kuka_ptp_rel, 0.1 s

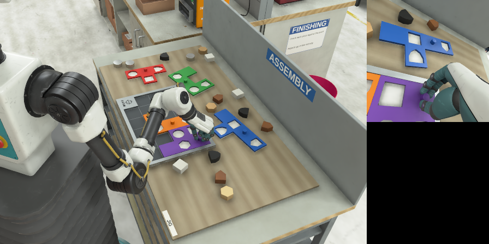R joints 5 14 102 -15 -93 67, 411 -385 44, 0 9 -100, 36 -93 -9, 9, tips 14 34 125, 24 57 125, 5 58 125, -10 43 56, -22 42 51. Torso joints 449. Base. Camera -525 -652 1021, 69 25 -68, 34 -94 0

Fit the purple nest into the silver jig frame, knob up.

GRIP(15.1)
SET_thumb({thumb_x 0.0, thumb_y -2.8, thumb_z 0.1})
SET_index({index_x 0.1, index_y 2.4, index_z 0.0})
SET_middle({middle_x 0.0, middle_y 3.1, middle_z 0.0})
